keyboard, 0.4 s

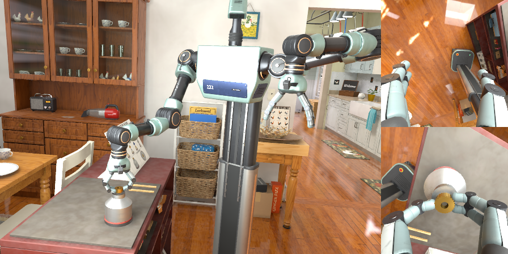R -262 529 1128, 0 100 0, -93 0 -36, 25, tips 0 -23 129, 12 20 131, -12 19 130. L 331 167 965, 0 100 0, -82 0 58, 126, tips 0 75 145, 12 -74 147, -12 -74 147. Base. Camera 667, 1 21 98, 100 -5 0

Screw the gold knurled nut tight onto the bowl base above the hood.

R> d1 e46 x15
